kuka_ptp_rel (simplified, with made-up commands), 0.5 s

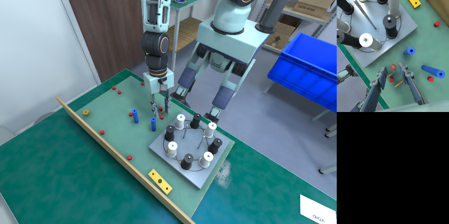R joints 30 47 23 120 -22 15 -61, 451 -16 62, 8 19 -98, 93 -37 0, 40. Torso joints 308. Base. Camera 760 233 589, -49 -34 -80, -63 77 6

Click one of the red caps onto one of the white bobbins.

PTP_REL {A1 -1.24, A2 2.51, A3 -1.57, A4 -0.87, A5 -0.69, A6 -1.86, A7 0.19}
GRIP(29.7)
